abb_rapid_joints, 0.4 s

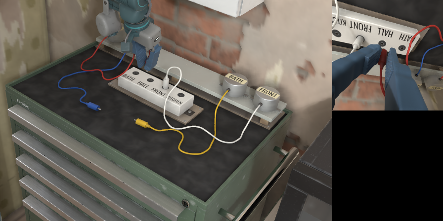R joints -5 49 87 5 25 2, 735 66 107, 33 6 -94, 2 100 7, 13. Torso joints 381. Base. Camera -123 -586 753, 67 44 -60, 60 -80 8
MoveAbsJ [-4.7,48.8,86.9,4.8,24.6,2.5], vmax, fine, tool0;
g_MoveTo 13.4;
Set_torso [380.6];
Set_base [0.0,0.0,0.0];

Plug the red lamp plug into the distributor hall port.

MoveAbsJ [-5.0,50.9,87.9,1.4,17.6,8.1], vmax, fine, tool0;
g_MoveTo 0.0;
Set_base [0.1,-0.1,0.0];
